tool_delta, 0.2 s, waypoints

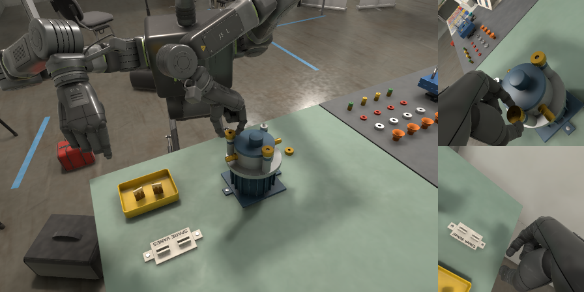R -248 368 436, 1 100 0, 42 0 -91, 7, tips 15 31 124, 15 63 125, 6 44 74, -10 40 66, -22 39 60. L 5 437 567, 0 100 0, -98 0 -20, 12, tips 15 -28 124, 15 -67 125, 7 -43 71, -10 -40 63, -21 -39 57. Base. Camera 1417, -3 65 76, 100 5 0

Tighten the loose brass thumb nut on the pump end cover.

R500500500500500500501t499500500i500500499m500499499r500500500l500500500 L500500500500500558488t500489498i501512497m500500498r500500498l500499498 B500500500
